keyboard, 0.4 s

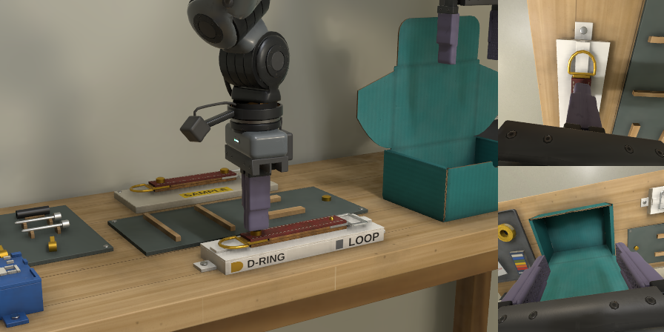R 338 122 1154, 0 100 0, -86 0 -51, 94. L 9 313 935, 1 100 0, -38 1 93, 0. Base. Camera 358, 0 25 97, 100 0 0

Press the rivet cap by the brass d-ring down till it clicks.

L> d5 r29 w10 e1 l1 z22
